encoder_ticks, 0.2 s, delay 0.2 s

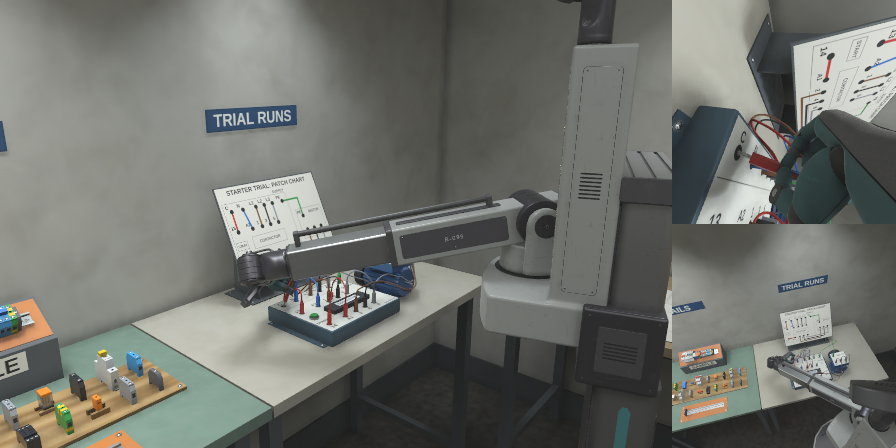R joints -24 79 226 -60 -103 49, 676 95 89, -47 -63 -62, 74 -66 10, 0, tips 18 40 103, 20 52 103, 7 33 76, -8 29 68, -17 31 61. Torso joints 704. Base. Camera -53 1344 667, 41 -87 -26, -91 -42 -1
1770,2951,226,1363,876,2604,0,18,40,103,20,52,103,7,33,76,-8,29,68,-17,31,61,704,0,0,2048

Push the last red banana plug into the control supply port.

1770,2963,226,1399,902,2637,0,18,44,102,21,48,100,7,33,75,-8,29,67,-17,31,62,704,0,0,2048
